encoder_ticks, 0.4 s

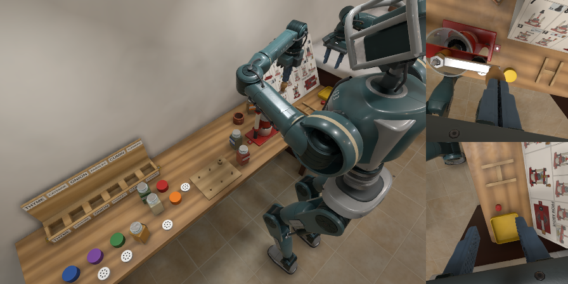R joints 90 81 -71 123 -80 106 -47, 341 -351 273, 0 0 -100, 100 -1 0, 48. L joints 98 -3 -81 80 -84 100 84, 404 -100 278, 0 0 -100, 0 -100 0, 2. Torso joints 415. Base. Camera -94 697 905, 52 -39 -76, -64 -77 -4
3069,2971,1241,3442,1142,3250,1518,48,3158,2009,1126,2957,1093,3185,3008,2,415,0,0,2048

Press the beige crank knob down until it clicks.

3069,2971,1241,3442,1142,3250,1518,48,3154,2010,1123,2960,1089,3181,3009,0,415,0,0,2048
